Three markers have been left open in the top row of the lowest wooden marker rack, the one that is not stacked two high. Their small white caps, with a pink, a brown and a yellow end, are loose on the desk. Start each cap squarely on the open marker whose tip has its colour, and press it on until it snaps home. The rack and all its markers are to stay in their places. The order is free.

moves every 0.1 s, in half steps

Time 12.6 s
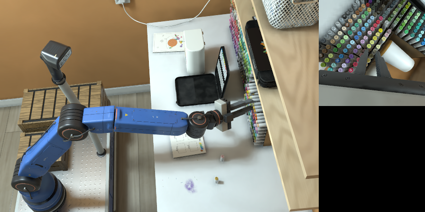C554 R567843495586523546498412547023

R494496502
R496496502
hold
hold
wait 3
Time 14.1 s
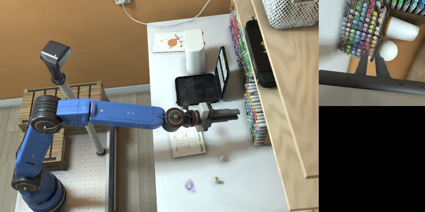C554 R549838477595526515524404510021

R458506442533544517500
R473506463522530511500
R481506473516522509500
R481502475514518509500
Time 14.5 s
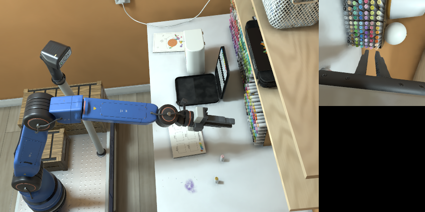C554 R544840468595532500532406488021

R481502475514518509500
R481504477514518509500
R472508459524528513500
R458512434537542519500
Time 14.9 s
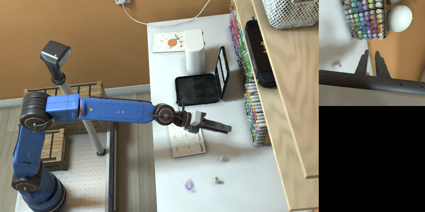C554 R538842460590541489536412468021

R449514422545548524500
R445516420547548524500
R443516418549548526500
R445516418551548526500
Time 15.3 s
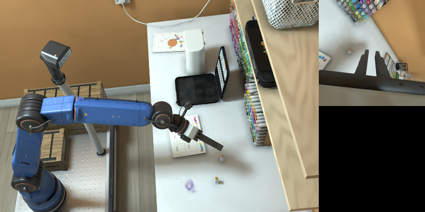C554 R527846443575563478531438428021

R447518418553546526500
R447520420557544528500
R457526432559538528500
R472534449557532526500
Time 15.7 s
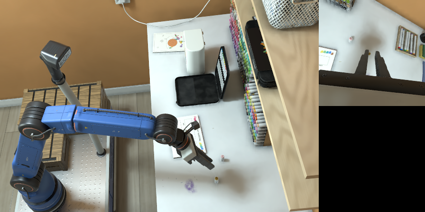C554 R518852427555583490514479403021

R489536470545522522500
R501528486531514515500
R502516498518506509500
R500506500506502504500
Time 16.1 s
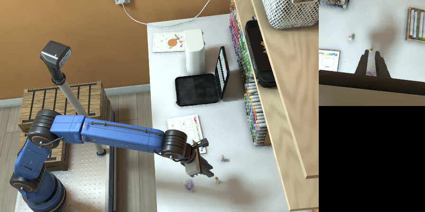C554 R518858424546589503506500400021

hold
hold
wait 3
R500496504
hold
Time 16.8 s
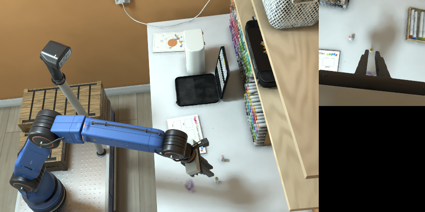C554 R518858424546589503506500400021

hold
hold
R504510502500500500509
R512526502
R522544503
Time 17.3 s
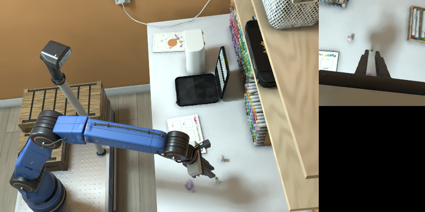C554 R520862425545589503506500400021

R528550503
R524546503
R518534503
R512520502
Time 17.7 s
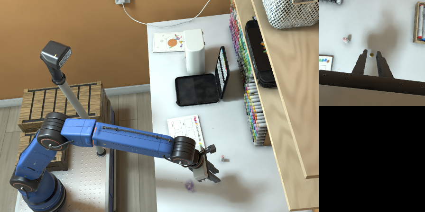C554 R525872425545589503506500400030

R508512500
R504504500
hold
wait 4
R498494500
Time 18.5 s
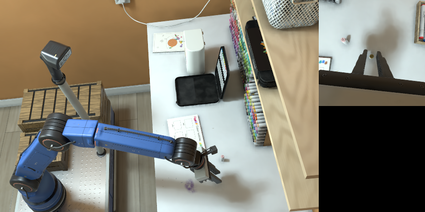C554 R526874425546589503506500400030

hold
hold
hold
R498496502500500500477
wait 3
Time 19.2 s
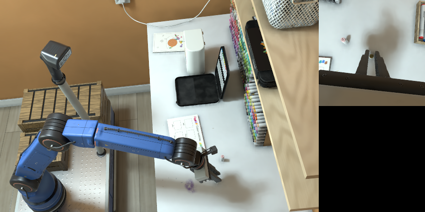C554 R526874425545589503506500400013

hold
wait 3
R498486502498500498500
R500474504496498496500
R503454518486492489500
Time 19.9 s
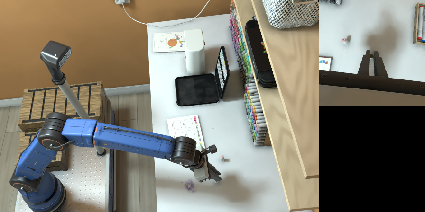C554 R526872425547588502507499400013

R509440534473484483500
R514424553457476476500
R519422567447466472500
R521426579443460470500
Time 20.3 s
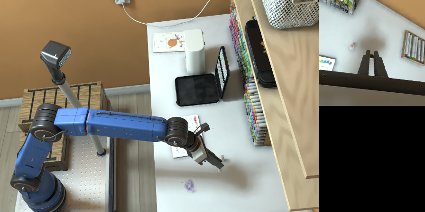C554 R529858435561579488521469407013

R521438583441456470500
R521452585443454470500
R521462587445452472500
R521466587447452474500
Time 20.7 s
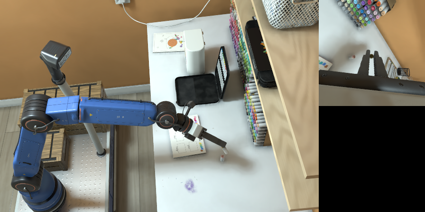C554 R534848452581557483536430439013

R521468587449450474500
R521466585451448474500
R519466583453448476500
R517470579457452476500
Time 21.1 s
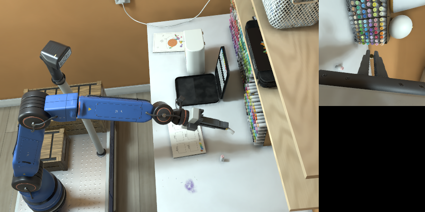C554 R538842470593537498536408484013

R517474573461454479500
R517476573463454479500
R521474577459448478500
R525478577459448478500
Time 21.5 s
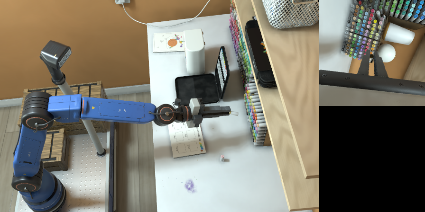C554 R543837486594525522520404522013

R529490571463452481500
R530498557471462485500
R525504539480474489500
R515502521490484494500
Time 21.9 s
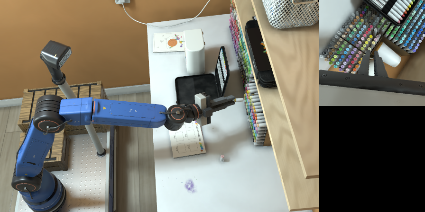C554 R549837498588522543500411546013

R506498508
hold
hold
hold
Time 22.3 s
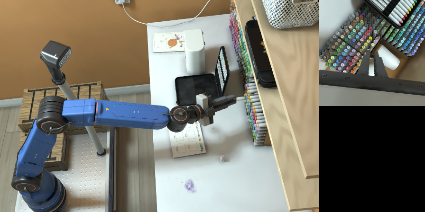C554 R549837499587521545497412547013

R499496516500502502500
R503498530500504502500
R506500540
R511504538
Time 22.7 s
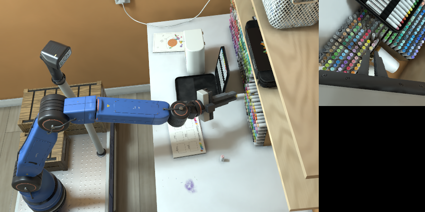C554 R551838505587522544499412547013

R517506529
R521508515500500500500
R526510507
R528512505
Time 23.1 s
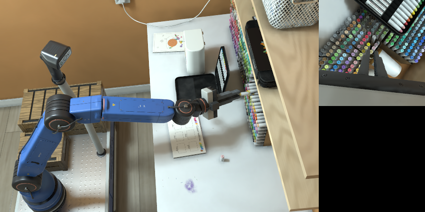C554 R556841508587523544500412547013

R528512503
R526510503
R524504503
R522496503
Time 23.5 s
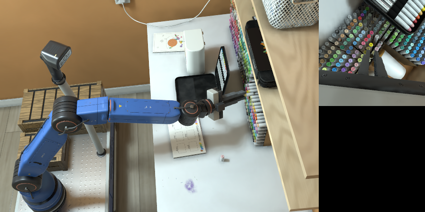C554 R562843508587523544500412547013

R522496501
R522496501
R520494503
R518494503
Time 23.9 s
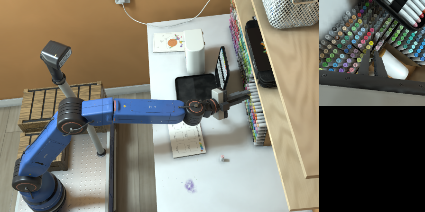C554 R567843508587523544500412547013

R510496502
hold
hold
R498496502500500500510
R494496502500500500508
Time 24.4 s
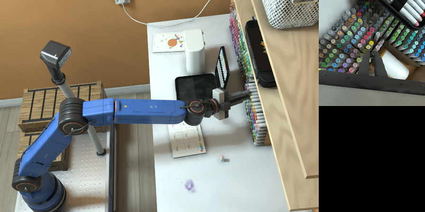C554 R567843508587523544500412547013

hold
R494494502
hold
hold
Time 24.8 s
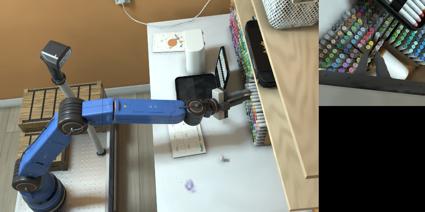C554 R566843508587523544499412547021

hold
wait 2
R490496500
R480494493500502502500
R465486483504508504500
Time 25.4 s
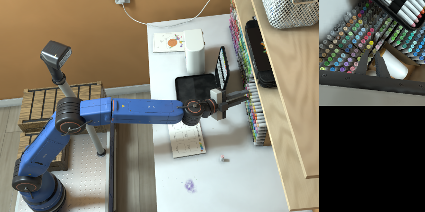C554 R564843507587523543501411546021

R453480468512516508500
R442472452522528511500
R440474438530540513500
R443484432537548517500
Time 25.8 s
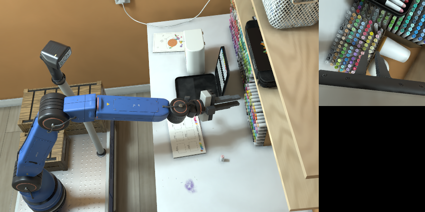C554 R552838496593525526517405528021

R451498430541552520500
R456508434541552520500
R460516438539550521500
R462518439541550524500
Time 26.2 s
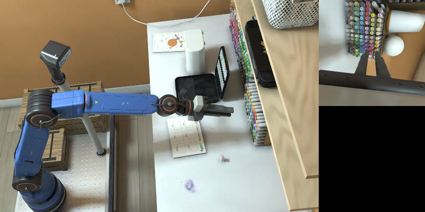C554 R544841481594535501535407489021

R460522436547552528500
R459518432551554528500
R459516432553554530500
R461518430555552530500
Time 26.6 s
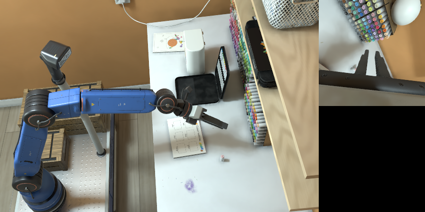C554 R535845467581557484539428442021

R461518430557548532500
R461518432557544532500
R460518434557542532500
R470528445555536532500
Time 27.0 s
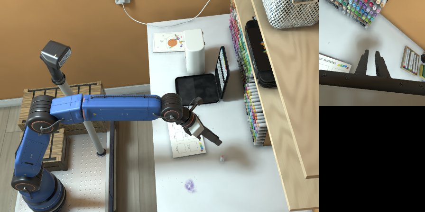C554 R527850453560579491527469409021

R484536459553528530500
R495536478543520524500
R500528492529512517500
R502516500516504509500
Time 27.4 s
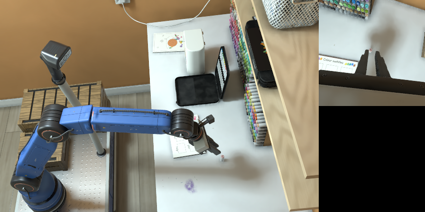C554 R527858448546588508517500401021

hold
R500498500500500500500
hold
R498496502
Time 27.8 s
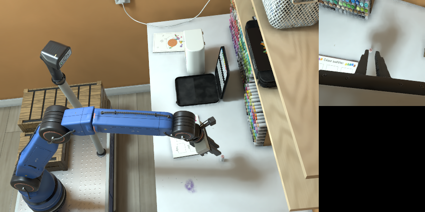C554 R527859448546588508517500401021

hold
hold
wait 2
R504508504500500500509
R512524506
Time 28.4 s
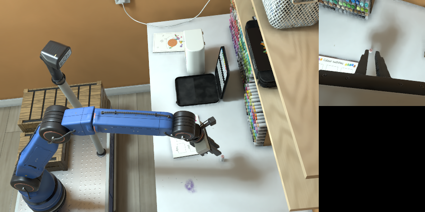C554 R528860449546588508517500401021

R520542509
R524550511
R524546509
R518536507
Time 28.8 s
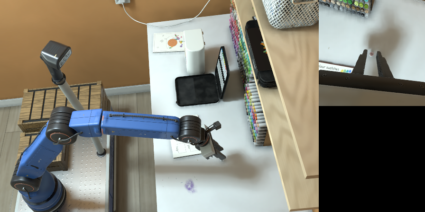C554 R533871450546589508517500401030

R512520504
R508512502
R502504502
hold
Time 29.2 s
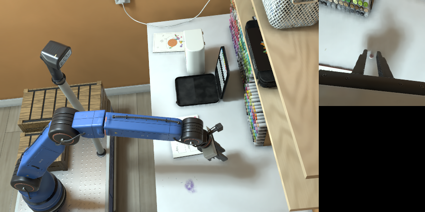C554 R534874450546588508517500401030

R498494502
hold
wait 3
R500496500
hold
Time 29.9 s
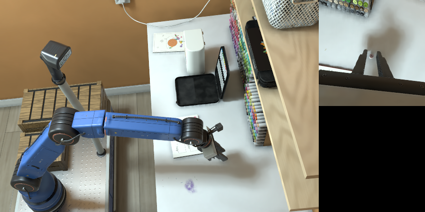C554 R534874450546588508517500401030

hold
hold
R498496502498500500477
hold
R498496502500500500500
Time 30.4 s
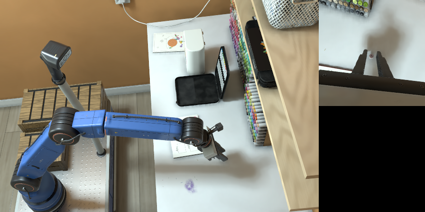C554 R534874450546588508517500401029

hold
hold
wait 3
R500486502
R500476504496498496500
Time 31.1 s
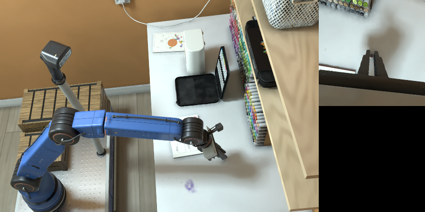C554 R534873450546588508517500401013

R501456516486492489500
R503440530477486481500
R508426546463478473500
R510420558451470466500
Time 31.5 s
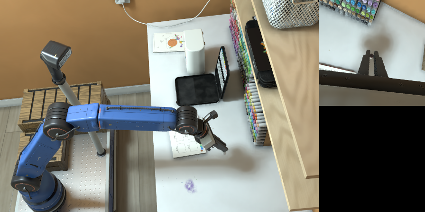C554 R536863456556583499526481405013

R511426570445464466500
R511436574443460466500
R511452574445458468500
R509460576449456470500
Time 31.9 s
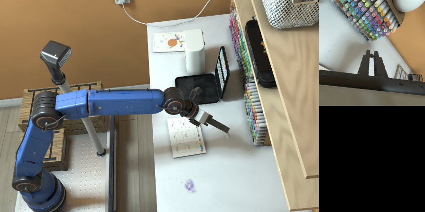C554 R538850470577563488540439431013

R509466578451456472500
R509466578453454472500
R509468576455454472500
R509468574455452472500
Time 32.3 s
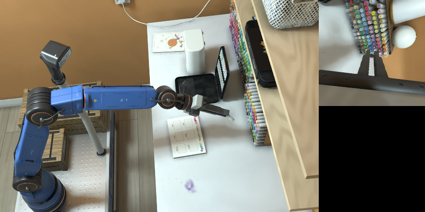C554 R541843486590543497541413472013

R507468572457452474500
R507470568459454474500
R509472570459452474500
R511474574457450474500
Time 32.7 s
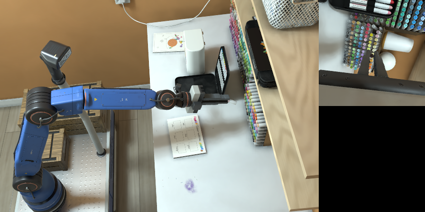C554 R543838501594528518526404513013

R515482571459450476500
R524494563463454479500
R526504547471464485500
R521504531482476489500
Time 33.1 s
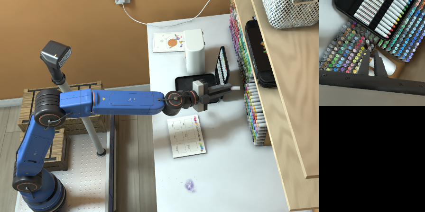C554 R547837514588523541503410544013

R509500516492488494500
R504498506496496498500
hold
hold
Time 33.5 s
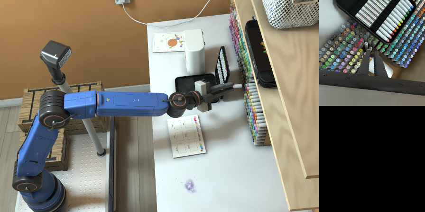C554 R549837516586522545498412547013

R499504514
R503512526
R507516530
R511512528
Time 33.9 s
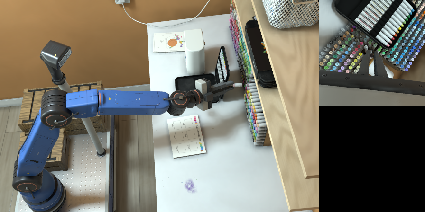C554 R550840520586522545498412547013

R517510527
R521510523
R523506517
R526502513
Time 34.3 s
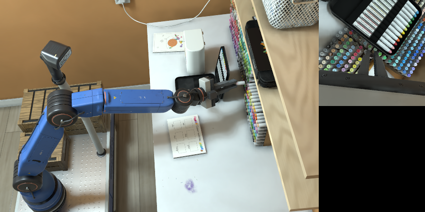C554 R554843525586522545498412547013

R528502509
R528498507
R524496505
R522496503
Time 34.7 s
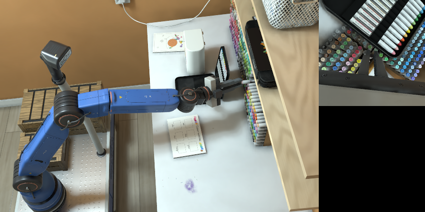C554 R560844526586522545498412547013

R522494501
R522496501
R524496503
R522496503
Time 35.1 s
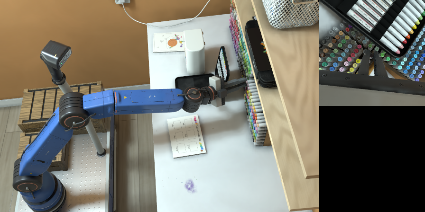C554 R566843526586522545498412547013

R514496503
hold
hold
hold
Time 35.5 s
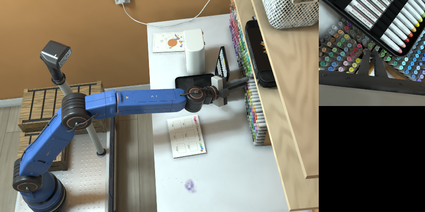C554 R567843526586522545498412547013

R498496502500502502510
R494496502500502502508
R494496502
hold
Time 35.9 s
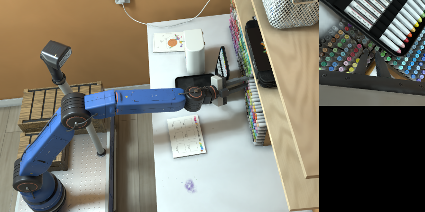C554 R567843526587523545499412547023

hold
hold
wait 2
R492496500
R482494495
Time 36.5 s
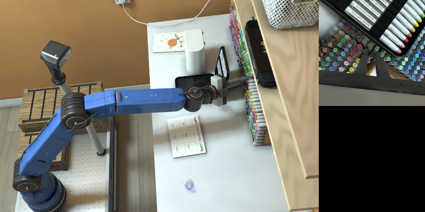C554 R566843526587523545499412547021

R468488487
R455484478
R441476466
R434472453
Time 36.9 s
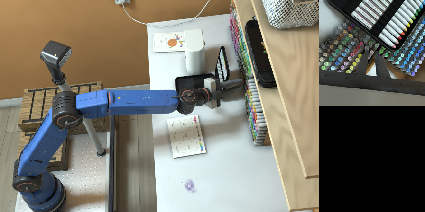C554 R558841521587523544499412547021

R428468445
R428468441
R432468443
R438472450
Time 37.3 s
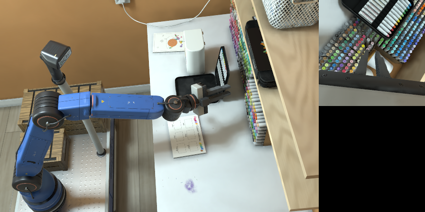C554 R543834509587522545499412547021

R453478464
R471484479
R486490489
hold
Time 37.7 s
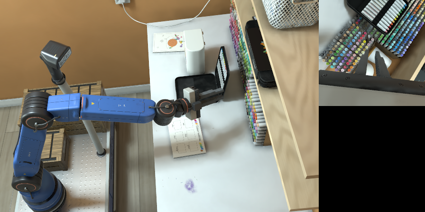C554 R536831503587523545499412547021

hold
hold
hold
R498498502
R498498504
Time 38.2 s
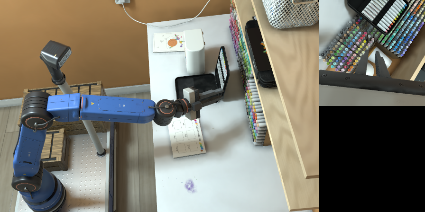C554 R536832503587523545499412547021

hold
hold
hold
hold
